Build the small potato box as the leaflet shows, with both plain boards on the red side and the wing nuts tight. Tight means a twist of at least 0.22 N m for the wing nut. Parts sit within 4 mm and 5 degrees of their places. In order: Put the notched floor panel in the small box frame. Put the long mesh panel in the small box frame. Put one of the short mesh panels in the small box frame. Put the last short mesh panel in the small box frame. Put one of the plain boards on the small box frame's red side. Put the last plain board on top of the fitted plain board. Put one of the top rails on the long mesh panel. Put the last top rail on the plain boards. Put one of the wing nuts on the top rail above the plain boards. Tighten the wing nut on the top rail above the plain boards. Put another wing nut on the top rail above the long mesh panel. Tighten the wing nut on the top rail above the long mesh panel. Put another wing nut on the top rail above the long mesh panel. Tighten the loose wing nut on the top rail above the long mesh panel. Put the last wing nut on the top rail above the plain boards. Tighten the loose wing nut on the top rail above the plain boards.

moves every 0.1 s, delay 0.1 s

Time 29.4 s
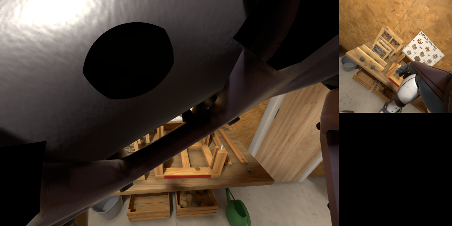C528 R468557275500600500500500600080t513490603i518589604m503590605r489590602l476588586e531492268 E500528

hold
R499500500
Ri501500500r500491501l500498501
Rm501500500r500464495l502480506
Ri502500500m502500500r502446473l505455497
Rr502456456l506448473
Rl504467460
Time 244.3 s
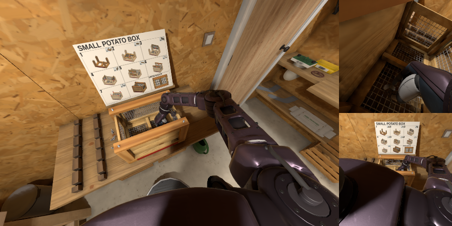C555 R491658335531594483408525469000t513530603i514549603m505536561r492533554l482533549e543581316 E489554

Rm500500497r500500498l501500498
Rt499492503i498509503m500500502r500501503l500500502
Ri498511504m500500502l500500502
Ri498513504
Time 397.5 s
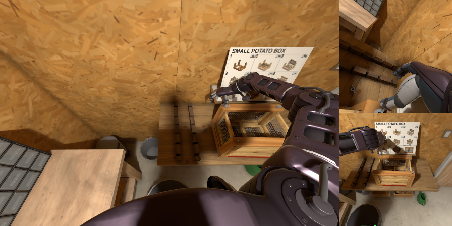C555 R574629364499600500408499538060t517506605i520578605m505578605r492534556l483533550e596561296 E489554

R506500505t492500500
R505500503t493497500
Rt494496499
R501499499t495494499
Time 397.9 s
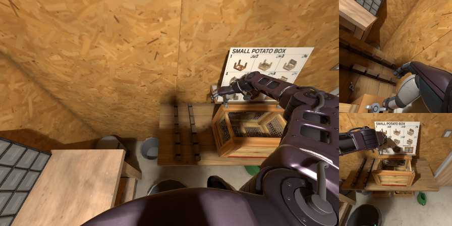C555 R576629365500600500408499538060t511506605i520578605m505578605r492534556l483533550e595562296 E489554

Rt497494499
Rt498493499
Rt499493499
R500499499
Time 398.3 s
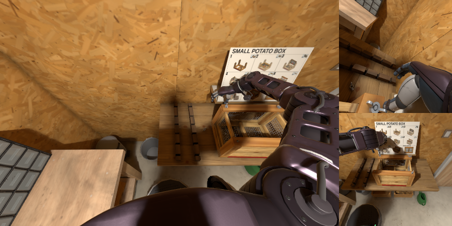C555 R576629364500600501407499538062t510503605i520578605m505578605r492534556l483533550e595562296 E489554

R503499499t500494499
R506499498t501494499
R508499497t501494499
R507499495
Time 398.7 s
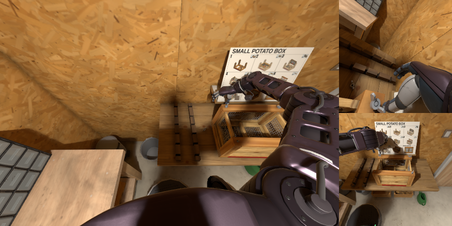C555 R579629364500600501407499538064t511501604i520578605m505578605r492534556l483533550e595562296 E489554

R506500493t501494499
R505500492
R503499491
R501499490t502496500
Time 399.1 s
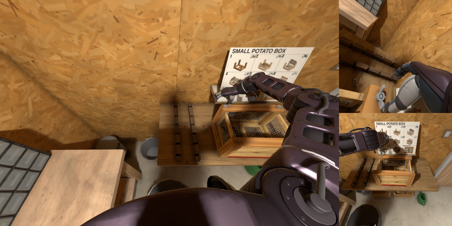C555 R580629361500600501407499538067t510499604i520578605m505578605r492534556l483533550e597561294 E489554

R500499490t503497500
R498499490t504498500
R496499491t504500500
R494499492t504501500
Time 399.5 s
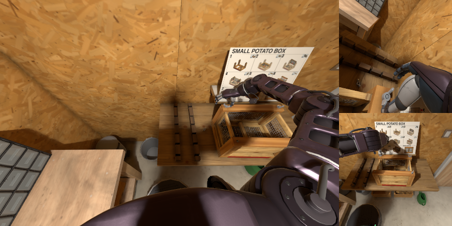C555 R580629358500600501407500538069t511497604i520578605m505578605r492534556l483533550e600561291 E489554

R493499493t505502500
R492499494t505502501
R491499496t504503501e501496499
R491499498t504503501
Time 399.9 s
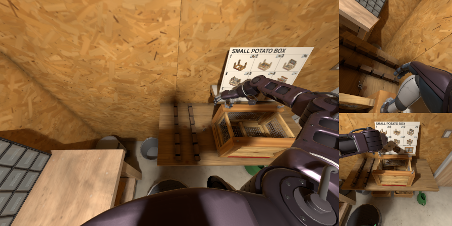C555 R577629357500600501407500538069t513497604i520578605m505578605r492534556l483533550e601559289 E489554

R490499499t503504501
R491499501t503505501
R491499503t503506501
R492499504
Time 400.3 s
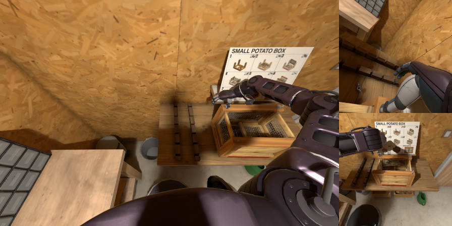C555 R574629358500600500407500538068t515497604i520578605m505578605r492534556l483533550e600559290 E489554

R493499506t501507501
R495499507
R496499507t499508500
R497499508t498508500
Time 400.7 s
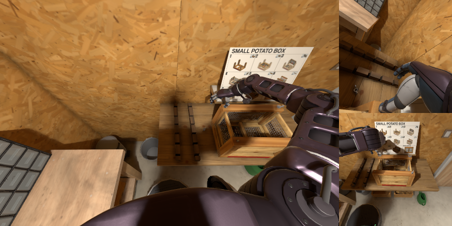C555 R573629360500600500407499538067t517499605i520578605m505578605r492534556l483533550e598560293 E489554

R500499508t497507500
R501499508t496506500
R503499507t495504500
R505500506t494502500
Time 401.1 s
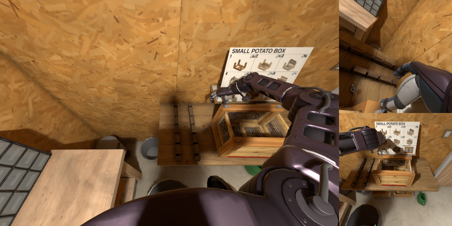C555 R574629364499600500408499538060t517506605i520578605m505578605r492534556l483533550e596561296 E489554

R507500504t493500500
R508500503t493498500
R508500501t493496500
R508500499t494494500
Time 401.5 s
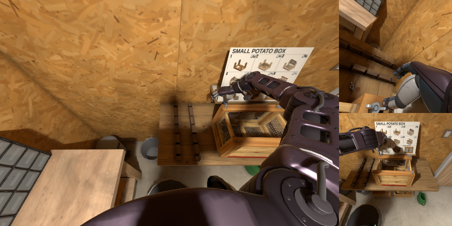C555 R577629364499600500407499538059t512507605i520578605m505578605r492534556l483533550e595562297 E489554

R508500497t496493499
R507499495t498493499
R506499493t500493499
R505500492t501493499
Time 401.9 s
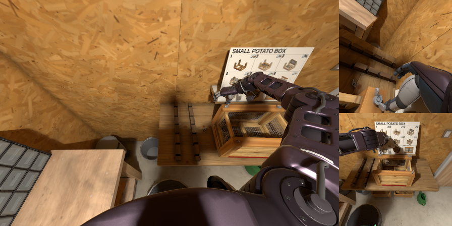C555 R580629363500600501407499538062t508503605i520578605m505578605r492534556l483533550e596562295 E489554

R503500491t502493499
R501499490t503494499
R499499490t504495499
R497499491t505496500
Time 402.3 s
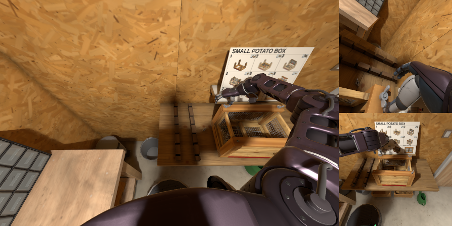C555 R580629359500600501407499538067t509498604i520578605m505578605r492534556l483533550e599561292 E489554

R496499491t506497500
R495499492t506498500
R493499493t506500500
R496499494t506501500
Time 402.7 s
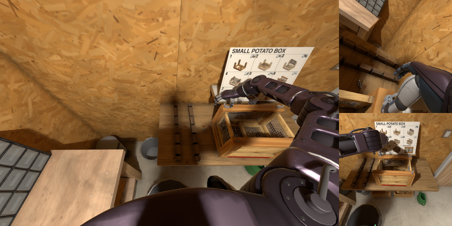C555 R579629357500600501407500538069t511496604i520578605m505578605r492534556l483533550e600560289 E489554

R506499495t505503501
R513500495t503503501
R515500496t499503501
R512500498t497502500
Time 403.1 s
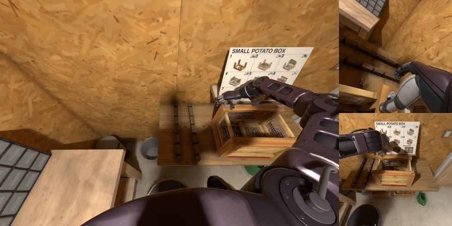C555 R583629356500600501407499538066t516499605i520578605m505578605r492534556l483533550e602560288 E489554

R506500499
hold
R498499499
hold
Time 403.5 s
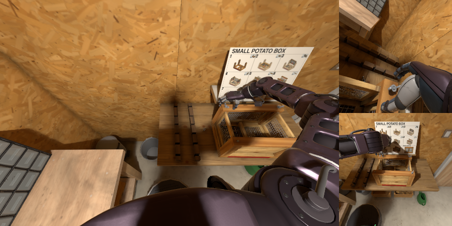C555 R585630356500600501407499538065t513501604i520578605m505578605r492534556l483533550e601561288 E489554

hold
R499499500499504499500t500511500i500490500m500490500e500496500
R499499500499507499500t500513500i500487500m500488500
R498498500500509500500t500513500i500488500m500488500
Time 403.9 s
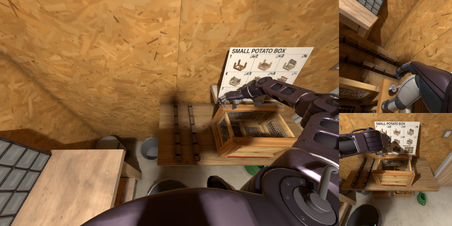C555 R585630356500600500410500543049t513508604i520570605m505571605r492534556l483533550e602560288 E489554

R498499499500510500500t500511500i500488500m500488500
R498499499500512500500t500510500i500488500m500488500
R499499499500516500500t500509500i500495500m500495500
R499499500500526499500t500503500i500495500m500495500
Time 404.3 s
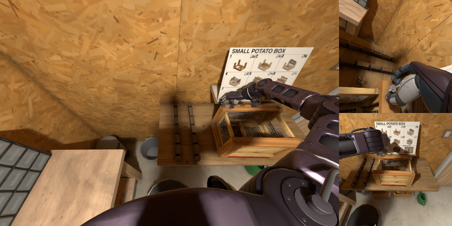C555 R585630356500600499423501563025t513521605i520557605m505559606r492534556l483533550e604558284 E489554

R499500500500534499500t500499500i500499500m500499500
R498499500501534499500t501511497i499493498m500492497r500500499l500500499
R498499499501531500500t502523492i498488496m499487495r500500497l500500498
R498500500500529501500t503528488i498486495m499484493
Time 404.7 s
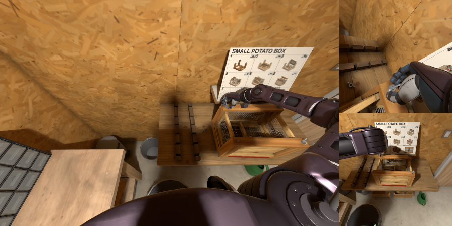C555 R585630356501600499457501590012t513528603i519551604m505554604r492534554l482533549e608555279 E489554

R498500500500529500500t502515494i499494498m500490496l500500498
R498499500500529500500t502506498i500497500m500493498r500500498l501500498
R498499501500530500500t502503500i500499501m500494499r500500498e499505500
R498499501500533499500t502501500i500500501m500495499r500500498l500500498
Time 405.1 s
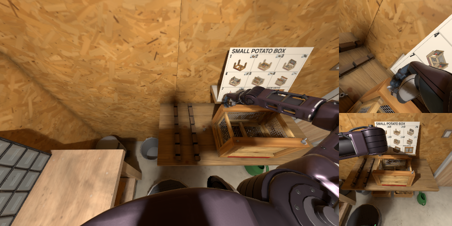C555 R584629357500600499505501600002t510534601i519546603m505552605r492534551l483533547e608555278 E489554

R499499501501535499500t503501501i500500501m500494499r499500498l500500498
R500500500501525499500t503499501i501501501m500495499r499500498
R499500499500511500500t504498502i501501501r500500498l500500498
Rt504496502i501502501m499497499r500501499l500501499
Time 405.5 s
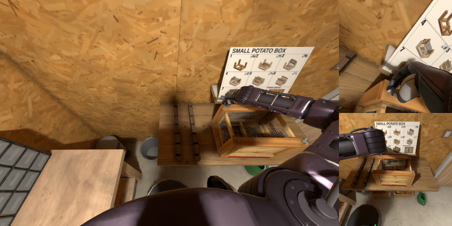C555 R584629357500600500533500594003t508533602i520547604m506552606r492534549l482533545e607557280 E489554

R500501498t504495502l500501500
Rt504494501i500502500m499498499r500501502l500500501
R500502498499505499500t505494502r500500503l500500502
R500503497499511499500t505494502r500500503l500499503
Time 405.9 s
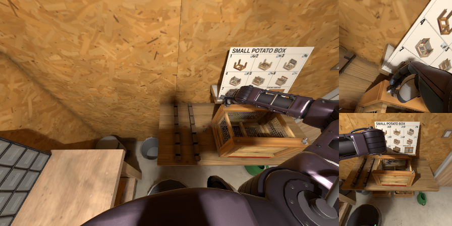C555 R584629357500600500536500593006t508532602i520549605m506552606r492535551l482534545e606557281 E489554

R500503497499515499500
R500503497499515500500t505494502i500501501r500500502
R501503497499515500500l501500501
R500503497499516499500
